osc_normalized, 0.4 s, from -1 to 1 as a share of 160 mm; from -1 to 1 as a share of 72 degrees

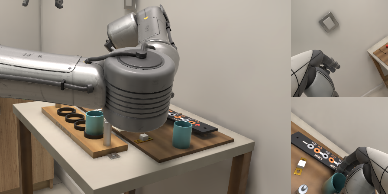R 656 -183 59, 0 0 -100, 100 -2 0, 37, tips 14 23 134, 26 76 135, 7 77 135, -11 44 64. L 540 342 305, 0 0 -100, -100 0 0, 104, tips 9 10 133, 25 -112 135, 6 -113 135, -11 -113 131. Base. Camera 111 -868 343, 58 76 -28, 81 -59 7

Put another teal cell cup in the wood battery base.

[-0.030, 0.006, 0.254, -0.004, 0.016, 0.000, 0.57, -0.007, 0.004, 0.000, 0.000, 0.000, 0.000, 0.000, 0.000, 0.000, 0.000, 0.002, -0.012, -0.001, -0.003, 0.001, 0.000, 0.000, 0.000, -1.00, 0.000, 0.000, 0.000, 0.000, 0.000, 0.000, 0.000, 0.000, 0.000, 0.000, 0.000, 0.000, 0.000, 0.000, 0.000]
